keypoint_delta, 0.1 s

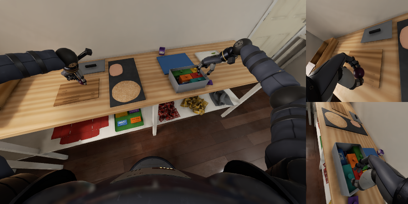R 331 447 542, -2 100 -1, -85 -1 53, 26, tips 15 26 124, 23 67 126, 7 68 125, -10 41 66, -22 39 59. L -429 433 457, 0 100 0, 83 0 -56, 33, tips 15 -21 125, 24 -69 126, 7 -69 126, -10 -41 60, -21 -41 54. Base. Camera 572, 0 82 57, 100 0 0

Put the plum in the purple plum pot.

R500500500t500499501i500500500m500500500r500500500l500500499 L500500500487500508512500492t501493499i500504499m500503499r500500500l501501501 B507500487
